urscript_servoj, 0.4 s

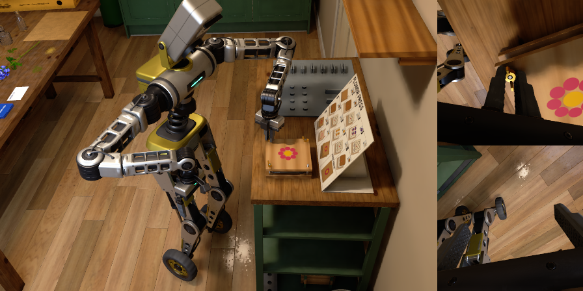R joints 90 89 -98 131 -95 84 -137, 300 -340 124, 0 0 -100, 0 -100 0, 110. L joints 84 42 -100 120 79 -80 164, 353 133 76, 0 0 -100, 100 -10 0, 13. Torso joints 463. Base. Camera 970 -1070 1253, -44 60 -67, 84 53 -8
servoj([1.5700, 1.5501, -1.7051, 2.2895, -1.6593, 1.4690, -2.3970]) # right
rq_move(0) # right
servoj([1.4585, 0.7362, -1.7433, 2.0975, 1.3754, -1.3999, 2.8593]) # left
rq_move(225) # left
set_torso([0.463])
set_base([0.000, 0.000, 0.0000])

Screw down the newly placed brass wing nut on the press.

servoj([1.5687, 1.5495, -1.7064, 2.2891, -1.6612, 1.4670, -2.3964]) # right
servoj([1.4990, 0.7276, -1.7919, 2.0964, 1.3891, -1.3693, 2.0112]) # left
rq_move(255) # left
set_base([0.000, 0.000, 0.0001])
